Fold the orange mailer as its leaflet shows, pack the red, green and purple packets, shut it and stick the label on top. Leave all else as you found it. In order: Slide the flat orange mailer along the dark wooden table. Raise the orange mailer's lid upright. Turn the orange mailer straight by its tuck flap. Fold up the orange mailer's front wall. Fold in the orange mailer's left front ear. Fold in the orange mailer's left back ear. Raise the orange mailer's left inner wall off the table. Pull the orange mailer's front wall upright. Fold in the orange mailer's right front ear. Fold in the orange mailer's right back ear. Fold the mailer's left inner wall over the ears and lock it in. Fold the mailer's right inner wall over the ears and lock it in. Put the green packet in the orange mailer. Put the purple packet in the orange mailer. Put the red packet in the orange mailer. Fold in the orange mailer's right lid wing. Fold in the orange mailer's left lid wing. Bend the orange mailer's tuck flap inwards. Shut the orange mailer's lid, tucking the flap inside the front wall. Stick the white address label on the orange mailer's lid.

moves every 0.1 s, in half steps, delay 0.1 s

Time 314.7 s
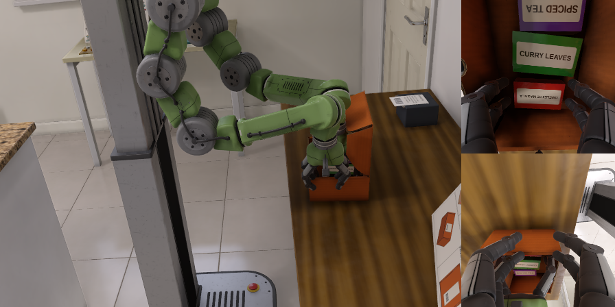C529 R542693542504595529401501511050t518467647i518533647m482533646r482468647e464641531 L554702564503600500599497485095t518556647i518445647m482444646r482556647e492635612

L499492502500500500500
hold
hold
Rm500500502
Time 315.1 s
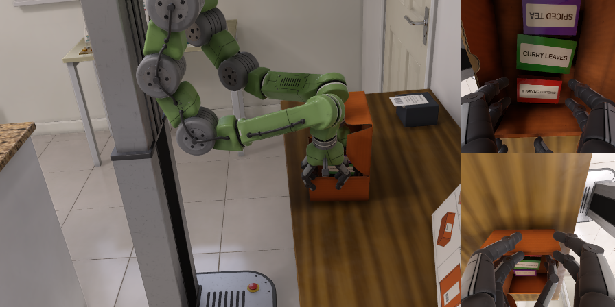C529 R542693542504595529401501511050t518467647i518533647m482533647r482468647e464641531 L553700564503600500599497485095t518556647i518445647m482444646r482556647e491635612

Rr500502501
Rr500502500
hold
L500500500
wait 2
Rm500501501 L497478505500496496500t500499500i500501500m500502500r500499500
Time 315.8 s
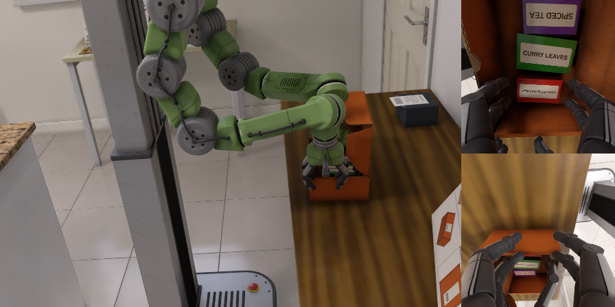C529 R542693542504595529401500511050t518467647i518533647m482532647r482467646e464641531 L553700564503600500599497485095t518556647i518445647m482444646r482556647e491635612

Rr500502500 L491456511499494490500t500493500i500507500m500507500r500493500
Rr500501501 L483442516498494485500t500488500i500512500m500512500r500488500
Rr500501501 L478440521498496485500i500512500m500512500r500488500
L468440525498498487500t500493500i500512500m500512500r500488500
